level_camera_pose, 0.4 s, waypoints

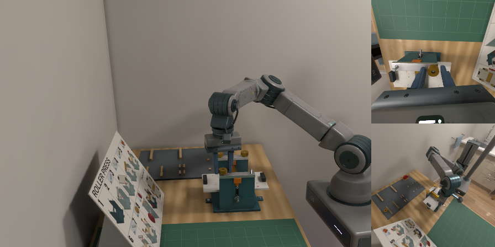R 98 591 1132, 0 100 0, -99 0 -14, 35. Base. Camera 753, -1 35 94, 100 4 0
R524648533500600500401500486035 B500500500

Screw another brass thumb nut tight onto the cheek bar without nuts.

R524648533500600500449500414035
